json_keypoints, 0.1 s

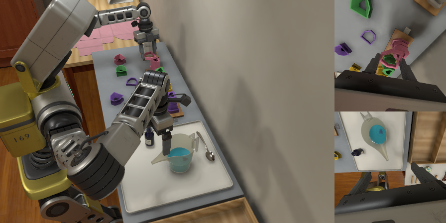R 294 -276 1121, 0 0 -100, 0 -100 0, 110. L 536 316 996, 0 -18 -98, 100 3 -1, 53. Base. Camera 45 -815 1806, 33 63 -70, 89 -46 1
{"right": {"points": [294.3, -275.6, 1240.7, 294.4, -210.5, 1120.7, 294.4, -340.5, 1120.6]}, "left": {"points": [536.5, 337.9, 1114.0, 572.7, 317.7, 995.5, 499.5, 315.2, 996.3]}, "base": [0.0, 0.0, 0.000]}

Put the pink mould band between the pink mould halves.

{"right": {"points": [294.5, -275.7, 1241.7, 294.6, -210.6, 1121.7, 294.6, -340.6, 1121.6]}, "left": {"points": [566.8, 337.5, 1112.0, 594.6, 311.4, 993.9, 532.2, 322.3, 993.8]}, "base": [-0.1, 0.0, 0.000]}
